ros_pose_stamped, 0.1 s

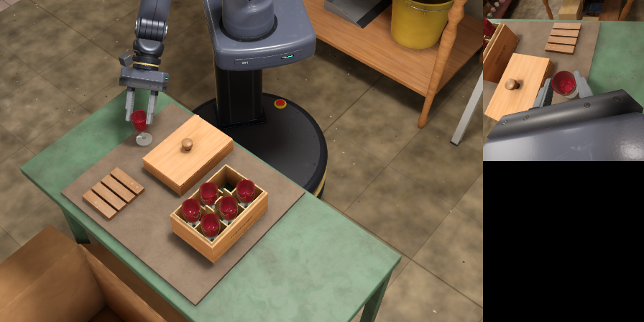R 345 -333 97, 67 -29 -68, -40 -92 0, 43. Base. Camera 1408 -242 1260, -60 9 -79, 18 98 -2
pose: {position: {x: 0.3448, y: -0.3326, z: 0.0973}, orientation: {x: 0.897, y: -0.186, z: 0.392, w: 0.081}}
gripper: {position: 0.0426}
base: {forward: 0.0000, left: 0.0000, turn_left: 0.000}

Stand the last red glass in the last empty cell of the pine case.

pose: {position: {x: 0.3449, y: -0.3329, z: 0.0968}, orientation: {x: 0.897, y: -0.186, z: 0.392, w: 0.081}}
gripper: {position: 0.0316}
base: {forward: 0.0000, left: -0.0002, turn_left: 0.000}
